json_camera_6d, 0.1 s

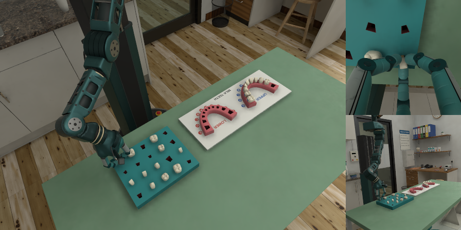R -202 161 818, 7 62 78, -99 16 -3, 8, tips 0 -12 152, 10 6 152, -11 6 152. Base. Camera 776, -7 -62 -78
{"arm": {"position": [-0.202, 0.161, 0.818], "rotation": [0.145, 0.771, -0.620, -0.987, 0.159, -0.034], "gripper": 0.008, "thumb": [0.000, -0.012, 0.152], "index": [0.010, 0.006, 0.152], "middle": [-0.011, 0.006, 0.152]}, "base": [0.000, 0.000, 0.000]}

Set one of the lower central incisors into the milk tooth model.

{"arm": {"position": [-0.201, 0.147, 0.802], "rotation": [0.150, 0.778, -0.609, -0.986, 0.163, -0.035], "gripper": 0.000, "thumb": [0.000, -0.007, 0.149], "index": [0.002, 0.001, 0.148], "middle": [-0.004, 0.003, 0.148]}, "base": [0.000, 0.000, 0.000]}
